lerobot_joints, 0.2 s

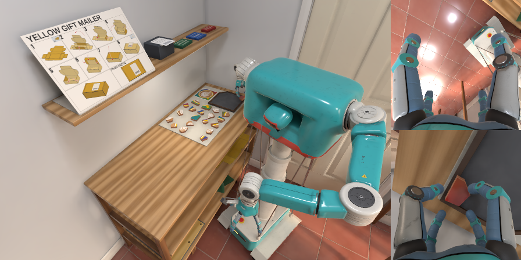R joints -43 4 97 91 34 -111 -16, -304 -544 880, -6 17 -98, 1 -99 -17, 55, tips 0 -34 123, 34 0 123, 0 34 123, -34 0 123. L joints 71 38 -78 92 -101 79 -23, 461 139 952, 0 0 -100, 0 -100 0, 126, tips 0 73 123, 73 0 123, 0 -73 123, -73 0 123. Torso joints 557. Base. Camera 851 364 1797, -45 -60 -66, -77 63 -5
{"right_j1.pos": -42.6, "right_j2.pos": 4.0, "right_j3.pos": 96.6, "right_j4.pos": 90.6, "right_j5.pos": 34.4, "right_j6.pos": -110.7, "right_j7.pos": -16.0, "right_grip.pos": 44, "right_thumb_x.pos": 0.0, "right_thumb_y.pos": -34.3, "right_thumb_z.pos": 123.2, "right_index_x.pos": 34.2, "right_index_y.pos": 0.0, "right_index_z.pos": 123.2, "right_middle_x.pos": 0.0, "right_middle_y.pos": 34.4, "right_middle_z.pos": 122.9, "right_ring_x.pos": -34.4, "right_ring_y.pos": 0.0, "right_ring_z.pos": 123.0, "left_j1.pos": 71.0, "left_j2.pos": 38.4, "left_j3.pos": -77.7, "left_j4.pos": 91.6, "left_j5.pos": -101.1, "left_j6.pos": 79.5, "left_j7.pos": -22.6, "left_grip.pos": 100, "left_thumb_x.pos": 0.0, "left_thumb_y.pos": 72.7, "left_thumb_z.pos": 123.1, "left_index_x.pos": 72.8, "left_index_y.pos": 0.0, "left_index_z.pos": 123.1, "left_middle_x.pos": 0.0, "left_middle_y.pos": -72.8, "left_middle_z.pos": 123.1, "left_ring_x.pos": -72.8, "left_ring_y.pos": 0.0, "left_ring_z.pos": 123.1, "t1.pos": 556.7, "forward.pos": 0.0, "left.pos": 0.0, "turn_left.pos": 0.0}

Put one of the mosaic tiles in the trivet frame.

{"right_j1.pos": -42.6, "right_j2.pos": 3.9, "right_j3.pos": 96.6, "right_j4.pos": 90.6, "right_j5.pos": 34.5, "right_j6.pos": -110.6, "right_j7.pos": -16.1, "right_grip.pos": 44, "right_thumb_x.pos": 0.0, "right_thumb_y.pos": -34.6, "right_thumb_z.pos": 123.3, "right_index_x.pos": 35.1, "right_index_y.pos": 0.0, "right_index_z.pos": 123.1, "right_middle_x.pos": 0.0, "right_middle_y.pos": 34.8, "right_middle_z.pos": 123.0, "right_ring_x.pos": -34.9, "right_ring_y.pos": 0.0, "right_ring_z.pos": 123.0, "left_j1.pos": 71.1, "left_j2.pos": 38.4, "left_j3.pos": -77.7, "left_j4.pos": 91.6, "left_j5.pos": -101.1, "left_j6.pos": 79.5, "left_j7.pos": -22.6, "left_grip.pos": 100, "left_thumb_x.pos": 0.0, "left_thumb_y.pos": 72.7, "left_thumb_z.pos": 123.1, "left_index_x.pos": 72.8, "left_index_y.pos": 0.0, "left_index_z.pos": 123.1, "left_middle_x.pos": 0.0, "left_middle_y.pos": -72.8, "left_middle_z.pos": 123.1, "left_ring_x.pos": -72.8, "left_ring_y.pos": 0.0, "left_ring_z.pos": 123.1, "t1.pos": 556.8, "forward.pos": 0.0, "left.pos": 0.0, "turn_left.pos": 0.0}
